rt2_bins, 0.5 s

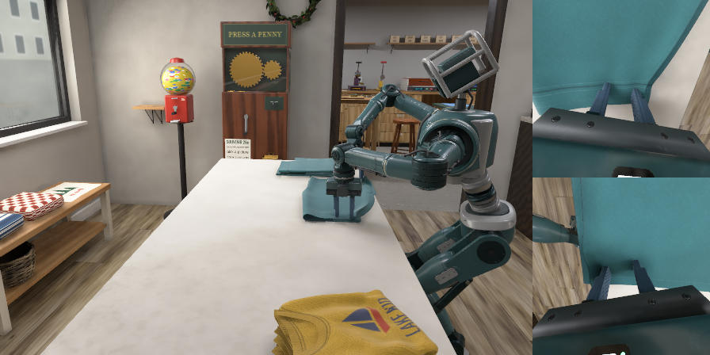R 396 -46 818, -10 3 -99, 82 57 -6, 40. L 335 371 820, -4 -9 -100, -99 -14 6, 37. Base. Camera 34 1610 1296, 41 -87 -27, -90 -43 0

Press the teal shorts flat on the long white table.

0 119 122 129 127 128 128 115 119 127 129 127 128 128 125 128 128 128
